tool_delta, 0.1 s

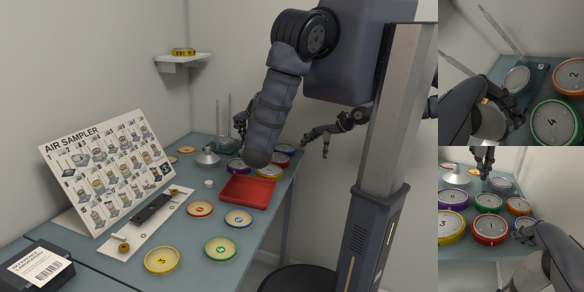R 387 485 1081, -36 92 -14, -60 -12 79, 96, tips 15 -12 123, 21 106 124, 4 106 125, -13 107 122, -28 104 102. L 109 449 1168, -7 99 11, 50 13 -85, 1, tips 15 -38 124, 24 -53 125, 6 -55 125, -10 -43 56, -22 -41 51. Camera 572, 0 40 92, 100 1 0

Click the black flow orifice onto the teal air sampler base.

R496496498499500503500t500500500i500500500m500500500r500500500 L510498500500501503499t499492498i499503499m500506497r500500500l500500500
